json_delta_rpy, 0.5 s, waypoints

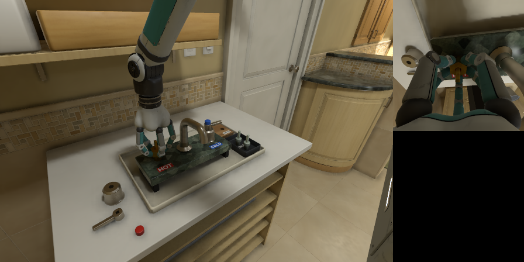R 646 81 110, -1 0 -100, -93 -36 1, 31, tips 0 -23 146, 21 -7 146, 14 18 146, -14 21 146, -23 -8 146. Base. Camera 205 346 469, 61 -61 -51, -71 -71 0

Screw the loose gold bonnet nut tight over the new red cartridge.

{"arm": {"position": {"x": 0.2, "y": 1.6, "z": 0.6}, "rotation": {"roll": 0.4, "pitch": -0.3, "yaw": 16.0}, "grip": 0.24, "thumb": {"thumb_x": 0.0, "thumb_y": -5.4, "thumb_z": -0.5}, "index": {"index_x": 5.0, "index_y": -1.6, "index_z": -0.5}, "middle": {"middle_x": 3.4, "middle_y": 4.3, "middle_z": -0.4}, "ring": {"ring_x": -2.6, "ring_y": 4.0, "ring_z": -0.6}, "little": {"little_x": -4.8, "little_y": -1.1, "little_z": -0.2}}, "base": {"forward": 0.1, "left": 0.0, "turn_left": 0.0}}
